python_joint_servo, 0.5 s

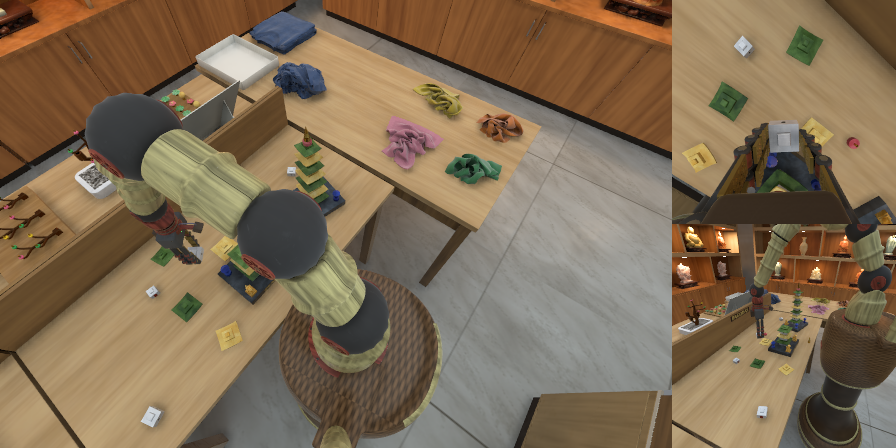R joints 5 30 35 86 0 29 -34, 603 -46 918, 0 0 -100, 48 -87 0, 44. Torso joints 358. Base. Camera 9 131 1832, 21 -45 -87, -90 -43 1
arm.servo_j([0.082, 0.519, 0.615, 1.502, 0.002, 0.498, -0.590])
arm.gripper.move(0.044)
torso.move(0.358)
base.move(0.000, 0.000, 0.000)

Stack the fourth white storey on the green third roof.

arm.servo_j([0.189, 0.212, 0.633, 1.773, 0.010, 0.530, -1.323])
arm.gripper.move(0.035)
